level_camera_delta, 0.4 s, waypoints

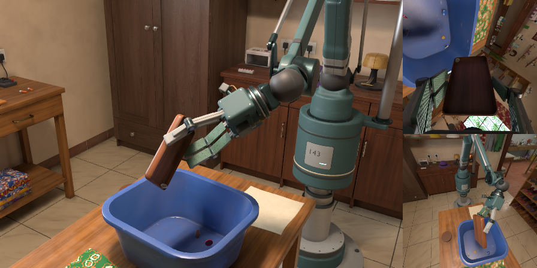R -45 453 918, -85 52 -11, -34 -70 -63, 119. Camera 760, 1 41 91, 100 -1 0

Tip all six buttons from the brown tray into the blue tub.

R525514499510483528490
